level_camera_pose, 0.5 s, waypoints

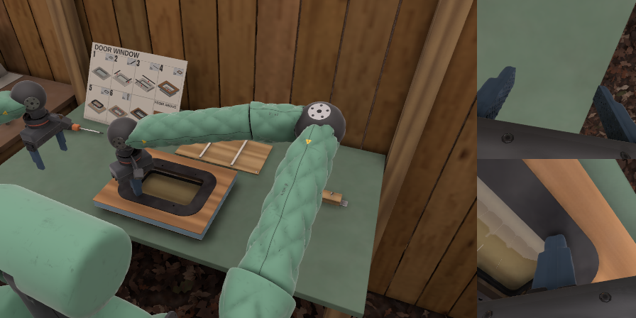R -295 799 810, 0 100 0, -75 0 -66, 0. L -570 748 908, 0 100 0, -36 0 -93, 88. Base. Camera 870, 0 64 77, 100 -1 0
R426700452500600500425500434000 L358687477500600500464500407088 B500500500

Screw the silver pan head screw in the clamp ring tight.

R426702452500600500403500475000
